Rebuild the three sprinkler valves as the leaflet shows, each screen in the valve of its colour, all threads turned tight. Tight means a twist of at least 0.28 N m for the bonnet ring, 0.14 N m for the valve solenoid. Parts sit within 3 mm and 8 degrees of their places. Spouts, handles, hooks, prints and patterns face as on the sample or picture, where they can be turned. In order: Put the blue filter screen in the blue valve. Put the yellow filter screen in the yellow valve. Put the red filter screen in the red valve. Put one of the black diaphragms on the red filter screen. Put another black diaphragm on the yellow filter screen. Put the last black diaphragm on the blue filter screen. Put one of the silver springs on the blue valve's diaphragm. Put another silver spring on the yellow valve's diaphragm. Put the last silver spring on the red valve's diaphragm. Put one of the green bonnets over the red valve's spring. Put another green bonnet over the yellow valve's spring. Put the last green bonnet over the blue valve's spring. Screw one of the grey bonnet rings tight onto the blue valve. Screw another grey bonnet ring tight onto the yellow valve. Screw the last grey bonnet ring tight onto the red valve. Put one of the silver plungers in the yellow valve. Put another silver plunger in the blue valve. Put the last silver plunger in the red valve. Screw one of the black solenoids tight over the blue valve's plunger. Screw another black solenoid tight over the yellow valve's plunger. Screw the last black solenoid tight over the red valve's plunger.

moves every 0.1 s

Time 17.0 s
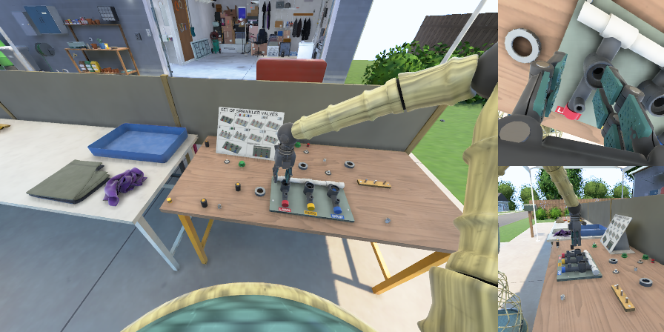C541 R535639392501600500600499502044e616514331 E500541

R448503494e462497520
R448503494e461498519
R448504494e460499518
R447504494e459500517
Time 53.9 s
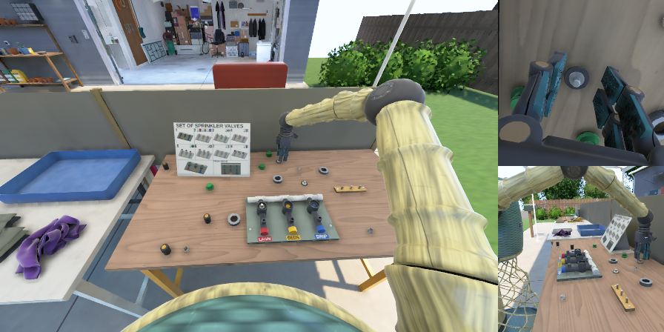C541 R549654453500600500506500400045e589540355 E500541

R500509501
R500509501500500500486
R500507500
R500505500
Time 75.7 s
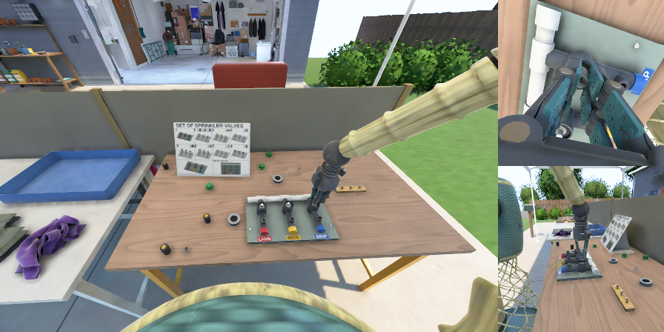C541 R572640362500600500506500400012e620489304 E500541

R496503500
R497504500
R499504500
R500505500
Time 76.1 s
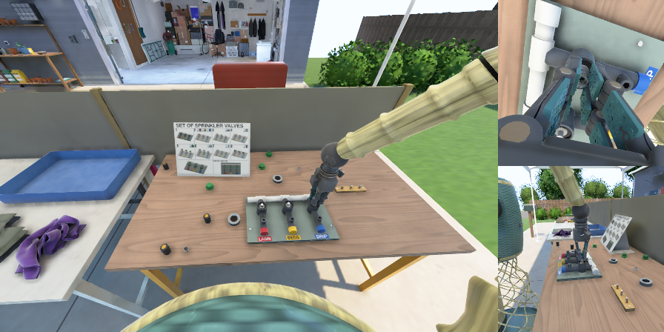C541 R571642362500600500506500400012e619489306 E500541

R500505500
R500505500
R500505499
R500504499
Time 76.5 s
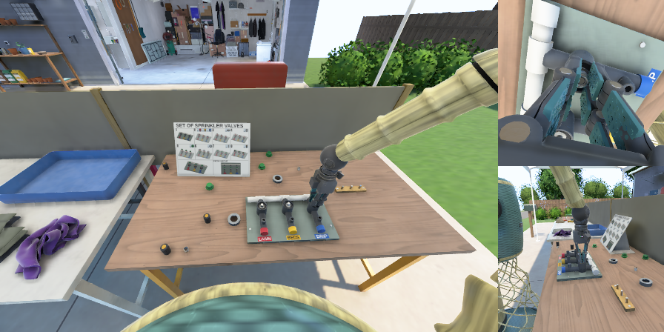C541 R571644362500600500506500400012e618490307 E500541

hold
hold
R500501500500500500510
hold
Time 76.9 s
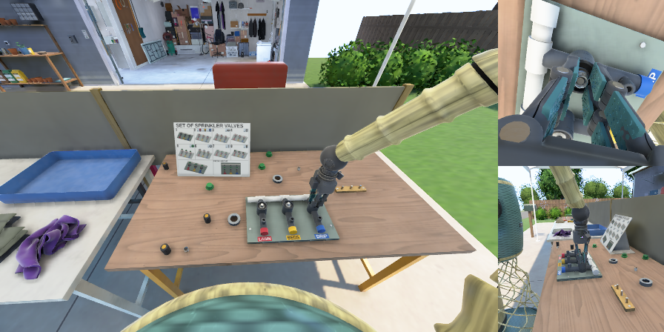C541 R571644362500600500506500400022e617490308 E500541

hold
hold
R500494500e505499495
R500485500e508496488
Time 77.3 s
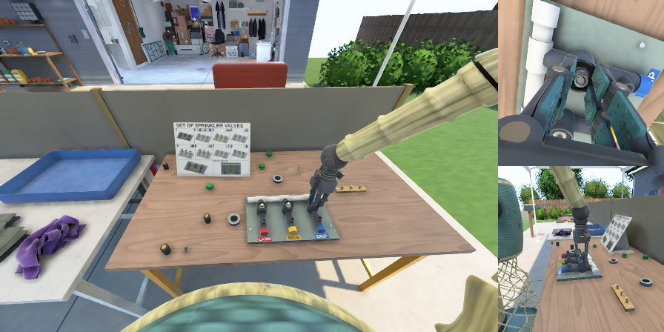C541 R571643362500600500506500400022e618490307 E500541

R500483509500500500522e508498491
R500488526e505506503
R500497542e502514516
R501505551e499520525
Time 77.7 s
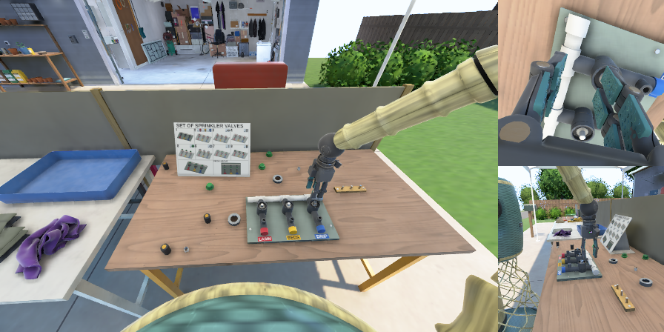C541 R571639372500600500506500400044e621492308 E500541

R502509553e497523528
R502510554501500500500e495525529
R501511554e493526529
R501511555e491526529
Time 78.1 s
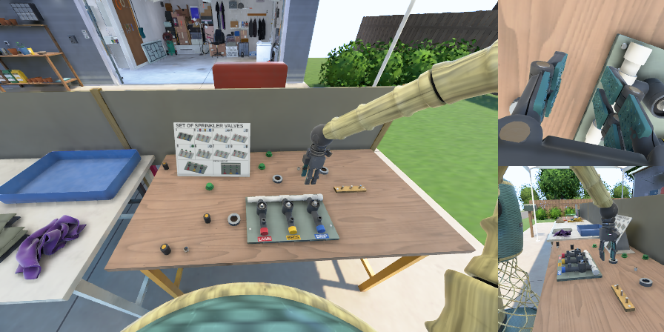C541 R572643398500600499506499400044e619503321 E500541

R502511555e490527529
R501511554e489528529
R501512553e487529528
R502513551e486530527
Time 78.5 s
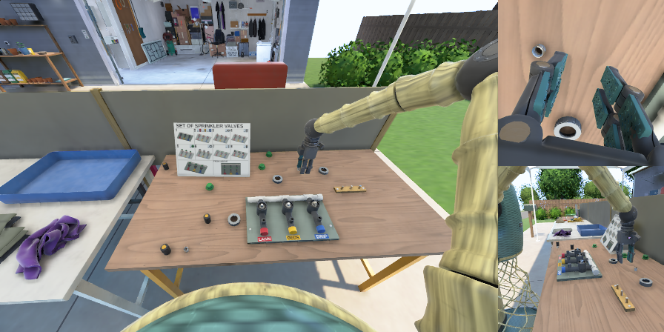C541 R573648422500600499506499400044e614516334 E500541

R501513545e487528523
R500512535e488524519
R501511523e492518513
R500508512
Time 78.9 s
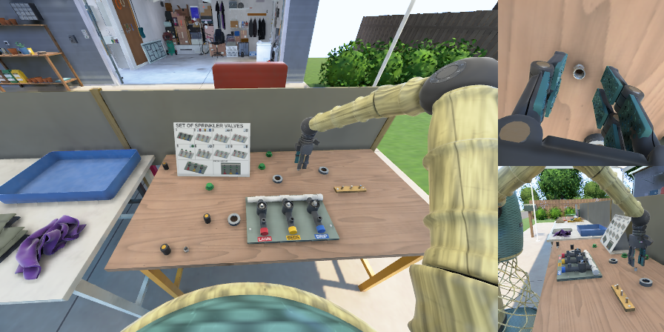C541 R573653434500600499506499400044e609527342 E500541

R500505505
hold
hold
hold
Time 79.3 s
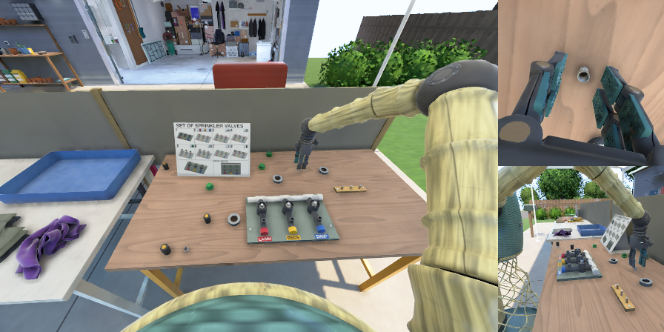C541 R573654436500600500506500400044e608528343 E500541

R499504498
R498507497
R498510497
R499509498500500500484
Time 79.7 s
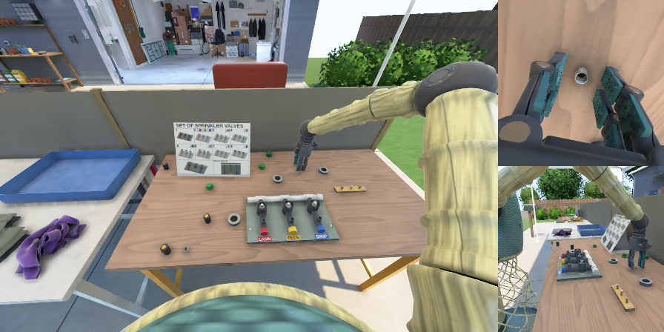C541 R572658435500600500506500400044e608529343 E500541

R500507499
R500505500
hold
hold
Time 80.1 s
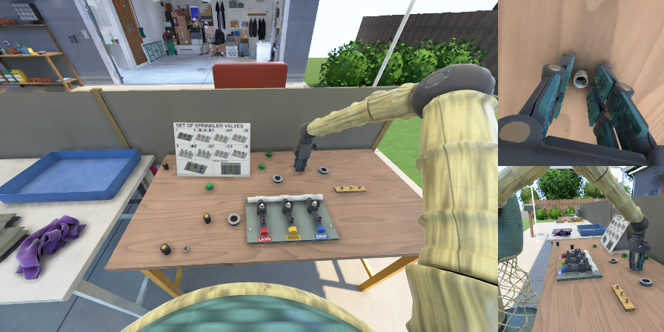C541 R572659435500600500506500400028e607530344 E500541

hold
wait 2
R500500500500500500482
hold
hold
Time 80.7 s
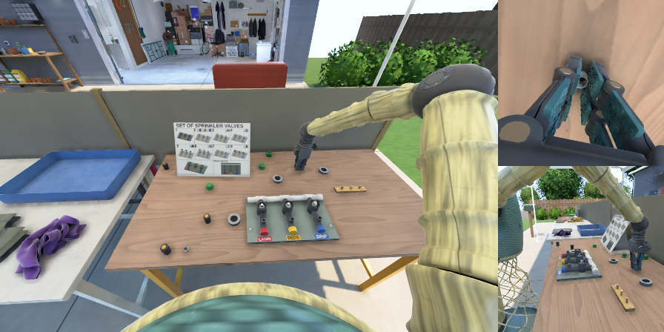C541 R572659435500600500506500400012e608530344 E500541

R500500500500500500497
R499495499
R499488497
R496483489e504485491
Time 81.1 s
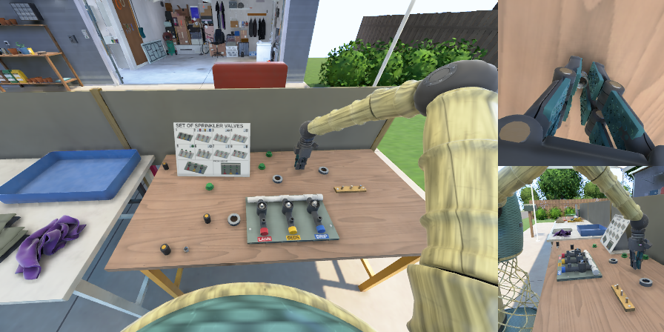C541 R572656433500600500506500400011e608528343 E500541

R491482477e506478486
R487484465e505473483
R485485459e503470482
R483487456e501470481
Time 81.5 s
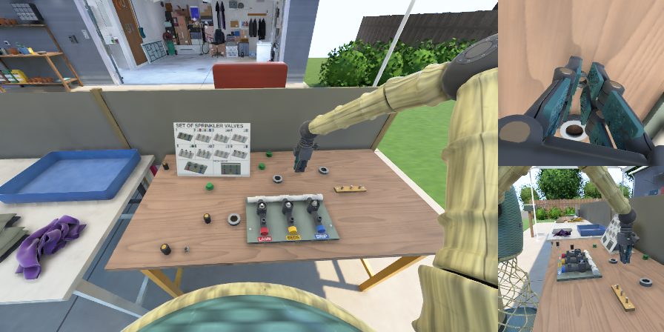C541 R567650418500600501506501400011e610517336 E500541

R483488454e500471481
R483489454e499473482
R483488454e497473482
R483489454e495474482
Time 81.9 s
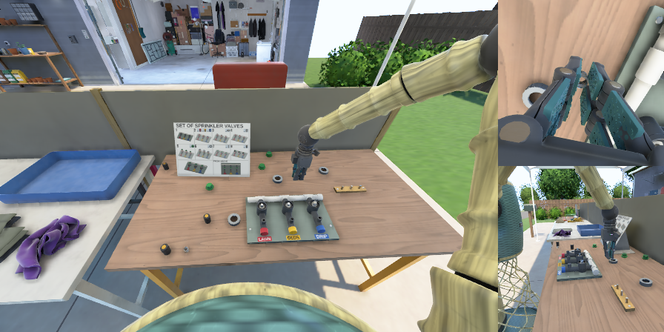C541 R559645398500600501506501400011e609504328 E500541

R483489454e494475482
R483489454e493475482
R483489454e492476482
R483490455e491477482
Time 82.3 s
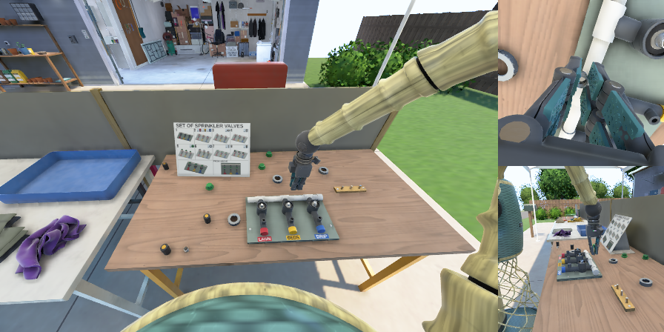C541 R552640378500600501506501400011e605493320 E500541

R484491457e490479483
R486494462e489482487
R489498469e489487491
R492501479e492493496
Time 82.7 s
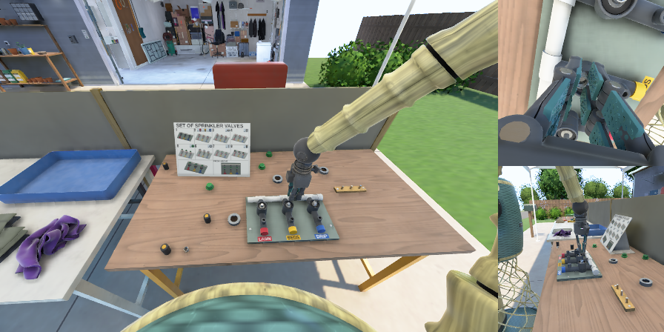C541 R547638363500600501506501400011e600484314 E500541

R495504488e495498501
hold
R500502499
hold
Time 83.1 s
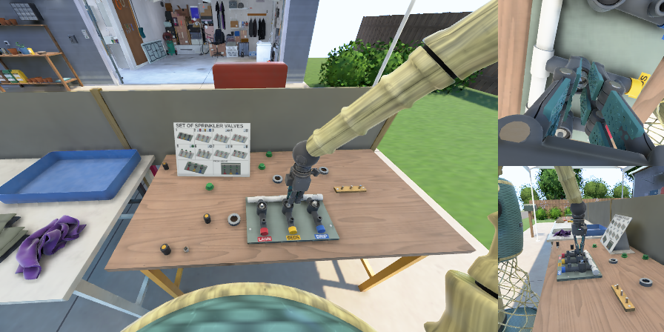C541 R546639361500600500506500400011e598484314 E500541

hold
hold
R498500500
R496501500
R495502500
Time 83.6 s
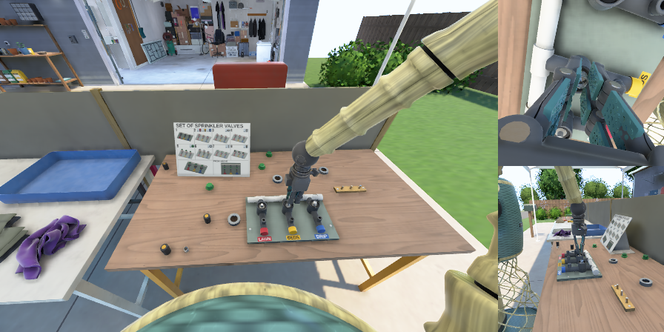C541 R545639361500600500506500400011e597484314 E500541

R495502500
R495502499
R495501499
R495502500
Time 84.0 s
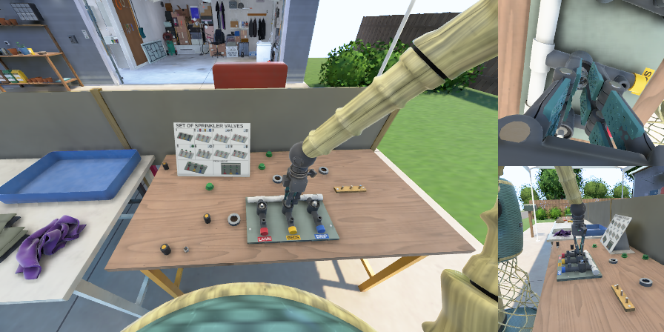C541 R543640360500600500506500400011e595484316 E500541

R496503500
R498504500
R499504500
R500505500
